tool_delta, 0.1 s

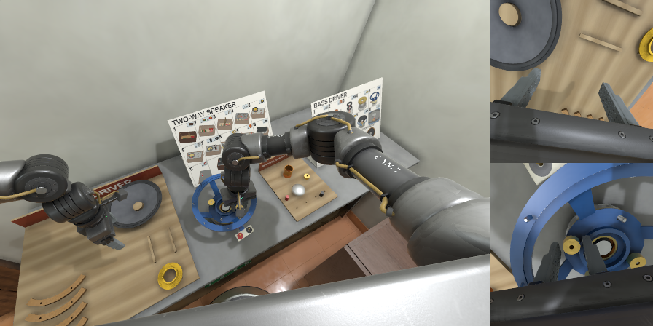R -21 692 333, 0 100 0, -95 0 -31, 33. L -402 632 216, 0 100 0, 55 0 -83, 88. Base. Camera 764, 0 79 61, 100 0 0

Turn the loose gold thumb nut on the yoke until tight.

R500500500500500477500 L500500500500500500500 B500500500
